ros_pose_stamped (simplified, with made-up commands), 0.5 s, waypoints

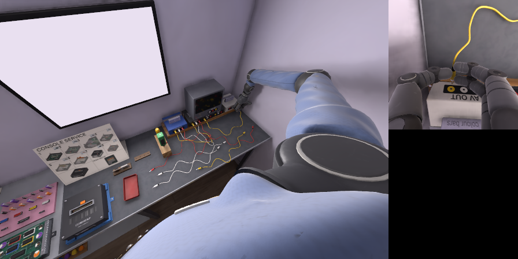R 719 -851 70, 8 -1 -100, -1 100 -1, 2, tips 0 -14 159, 15 10 161, -15 12 161. Base. Head -29 52. Camera 122 -48 927, 54 -29 -79, -48 -88 0
pose: {position: {x: 0.7188, y: -0.8513, z: 0.0702}, orientation: {x: -0.003, y: 0.999, z: -0.003, w: 0.038}}
gripper: {position: 0.0020}
thumb: {thumb_x: 0.0000, thumb_y: -0.0135, thumb_z: 0.1590}
index: {index_x: 0.0152, index_y: 0.0096, index_z: 0.1607}
middle: {middle_x: -0.0152, middle_y: 0.0124, middle_z: 0.1609}
base: {forward: 0.0000, left: 0.0000, turn_left: 0.000}
head: {pan: -0.499, tilt: 0.901}

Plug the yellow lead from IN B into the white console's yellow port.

pose: {position: {x: 0.7240, y: -0.8509, z: 0.0709}, orientation: {x: -0.003, y: 0.999, z: -0.003, w: 0.038}}
gripper: {position: 0.0000}
thumb: {thumb_x: 0.0000, thumb_y: 0.0037, thumb_z: 0.1474}
index: {index_x: 0.0152, index_y: -0.0053, index_z: 0.1515}
middle: {middle_x: -0.0152, middle_y: -0.0046, middle_z: 0.1508}
base: {forward: 0.0001, left: 0.0000, turn_left: 0.001}
head: {pan: -0.501, tilt: 0.900}
